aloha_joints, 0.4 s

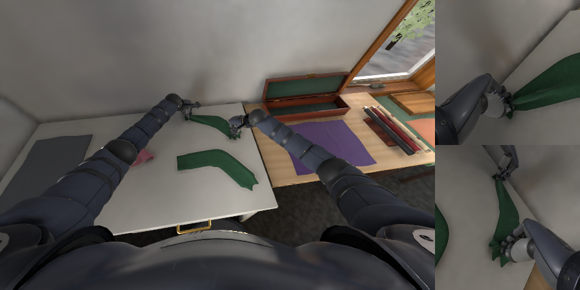R joints 43 27 -57 81 44 -53 9, 601 -90 816, 0 0 -100, 82 58 0, 0, tips 15 37 125, 21 51 126, 4 51 125, -13 47 122, -27 49 109. L joints 53 15 -50 48 32 -47 23, 733 166 817, 4 0 -100, -99 10 -4, 0, tips 14 -36 125, 21 -50 125, 3 -50 126, -12 -47 122, -27 -49 109. Torso joints 739. Base. Head 0 57. Camera 118 0 1437, 55 0 -84, 0 -100 0
[0.921, 0.262, -0.880, 0.834, 0.555, -0.817, 0.395, 0.00, 0.014, -0.036, 0.125, 0.021, -0.050, 0.125, 0.003, -0.050, 0.126, -0.012, -0.047, 0.122, -0.027, -0.049, 0.109, 0.755, 0.464, -0.996, 1.410, 0.760, -0.927, 0.151, 0.00, 0.015, 0.037, 0.125, 0.021, 0.051, 0.126, 0.004, 0.051, 0.125, -0.013, 0.047, 0.122, -0.027, 0.049, 0.109, 0.739, 0.000, 0.000, 0.000, -0.001, 0.994]

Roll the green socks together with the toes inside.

[0.907, 0.370, -0.893, 1.097, 0.551, -0.973, 0.490, 0.00, 0.017, -0.058, 0.117, 0.020, -0.037, 0.120, 0.004, -0.044, 0.123, -0.012, -0.048, 0.122, -0.027, -0.049, 0.109, 0.765, 0.534, -0.969, 1.581, 0.766, -1.038, 0.220, 0.00, 0.017, 0.058, 0.118, 0.020, 0.040, 0.122, 0.004, 0.046, 0.123, -0.012, 0.048, 0.122, -0.028, 0.050, 0.109, 0.738, 0.000, 0.000, 0.000, 0.000, 0.994]
